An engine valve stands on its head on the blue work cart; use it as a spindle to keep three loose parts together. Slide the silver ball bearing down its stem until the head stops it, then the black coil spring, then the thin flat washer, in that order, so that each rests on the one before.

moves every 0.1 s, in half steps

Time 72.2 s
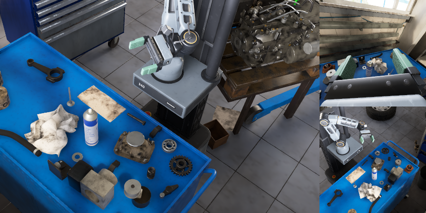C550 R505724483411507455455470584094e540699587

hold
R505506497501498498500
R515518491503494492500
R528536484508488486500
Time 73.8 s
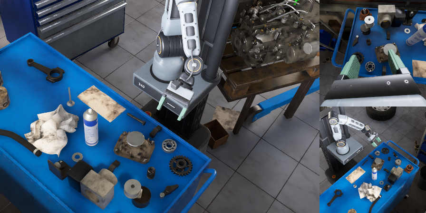C550 R539775462464565433409490540073e542695566

R533606478511482480500
R524606486508486483500
R515602491507488488500
R508588496505492491500
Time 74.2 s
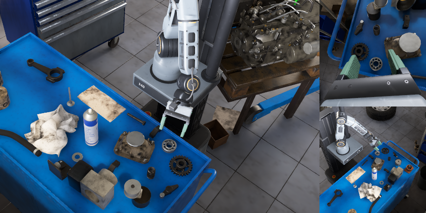C550 R544797459477572435405498531073e545696549

R501564498502496494500
R500536500501498496500
R500514500501498498500
hold
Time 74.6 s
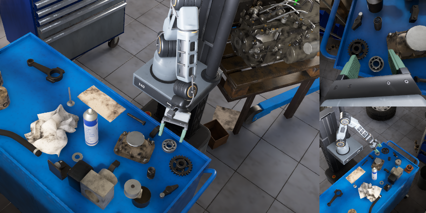C550 R544804459480573435404500529073e546698541

hold
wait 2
R500502500
R500512503
R501528506500502500500
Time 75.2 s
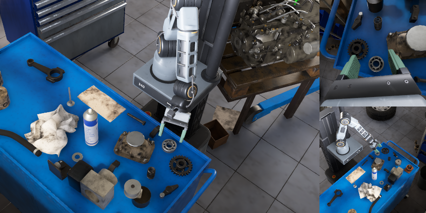C550 R544805460480573435404500529073e546698540

R501546506500504500500
R502560507
R502562507499502502500
R501556506
